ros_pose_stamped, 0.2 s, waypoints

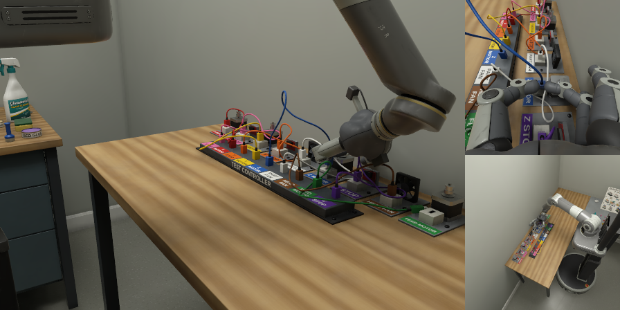R 631 -114 58, 15 81 -56, 99 -16 3, 8, tips 0 -18 160, 30 95 177, 0 13 161, -30 94 177. Base. Camera -124 -749 378, 57 76 -31, 80 -60 -1
pose: {position: {x: 0.6313, y: -0.1139, z: 0.0576}, orientation: {x: -0.668, y: -0.578, z: -0.365, w: 0.293}}
gripper: {position: 0.0077}
thumb: {thumb_x: 0.0000, thumb_y: -0.0176, thumb_z: 0.1596}
index: {index_x: 0.0303, index_y: 0.0946, index_z: 0.1765}
middle: {middle_x: 0.0000, middle_y: 0.0134, middle_z: 0.1613}
ring: {ring_x: -0.0303, ring_y: 0.0939, ring_z: 0.1769}
base: {forward: 0.0000, left: 0.0000, turn_left: 0.000}

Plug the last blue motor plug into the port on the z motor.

pose: {position: {x: 0.6312, y: -0.1139, z: 0.0585}, orientation: {x: -0.663, y: -0.584, z: -0.362, w: 0.296}}
gripper: {position: 0.0000}
thumb: {thumb_x: 0.0000, thumb_y: -0.0096, thumb_z: 0.1553}
index: {index_x: 0.0303, index_y: 0.0936, index_z: 0.1761}
middle: {middle_x: 0.0000, middle_y: 0.0023, middle_z: 0.1552}
ring: {ring_x: -0.0303, ring_y: 0.0938, ring_z: 0.1770}
